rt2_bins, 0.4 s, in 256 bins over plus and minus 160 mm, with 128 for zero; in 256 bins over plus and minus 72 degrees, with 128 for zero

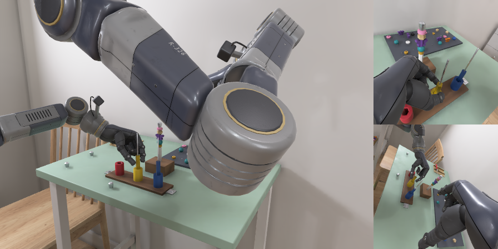R 359 -302 243, 6 16 -99, 34 92 17, 72, tips 15 -12 123, 15 106 124, 6 44 74, -10 40 67, -21 39 59. L 380 -55 73, -20 -67 -71, -96 28 0, 8, tips 15 -31 124, 16 -63 126, 6 -43 69, -10 -40 63, -22 -39 57. Base. Camera -215 -558 391, 84 47 -26, 49 -87 2

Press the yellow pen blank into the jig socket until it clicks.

0 128 128 128 128 128 128 64 128 128 128 128 128 128 128 128 128 128 128 128 128 128 128 130 128 128 127 128 107 235 128 128 128 128 128 128 128 128 129 128 128 130 129 128 129 128 128 128
